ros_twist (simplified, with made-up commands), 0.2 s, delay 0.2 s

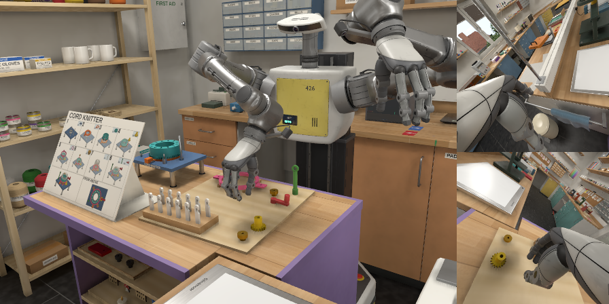R 673 92 939, -2 0 -100, 95 -30 -2, 23, tips 15 31 134, 25 70 135, 7 70 135, -11 44 71. L 681 465 1195, 0 0 -100, -72 -69 0, 104, tips 9 10 133, 25 -112 135, 7 -113 135, -11 -113 131. Base. Camera 1480 651 1362, -77 -57 -30, -58 81 -5

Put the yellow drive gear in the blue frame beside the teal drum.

right_twist: {linear: {x: 0.024, y: 0.068, z: -0.023}, angular: {x: -0.02, y: 0.01, z: 0.18}}
right_gripper: {position: 0.023}
right_thumb: {thumb_x: 0.000, thumb_y: 0.000, thumb_z: 0.000}
right_index: {index_x: 0.000, index_y: 0.000, index_z: 0.000}
right_middle: {middle_x: 0.000, middle_y: 0.000, middle_z: 0.000}
right_ring: {ring_x: 0.000, ring_y: 0.000, ring_z: 0.000}
left_twist: {linear: {x: 0.000, y: 0.000, z: 0.000}, angular: {x: 0.00, y: 0.00, z: 0.00}}
left_gripper: {position: 0.104}
left_thumb: {thumb_x: 0.000, thumb_y: 0.000, thumb_z: 0.000}
left_index: {index_x: 0.000, index_y: 0.000, index_z: 0.000}
left_middle: {middle_x: 0.000, middle_y: 0.000, middle_z: 0.000}
left_ring: {ring_x: 0.000, ring_y: 0.000, ring_z: 0.000}
cmd_vel: {linear: {x: 0.000, y: 0.000}, angular: {z: 0.00}}
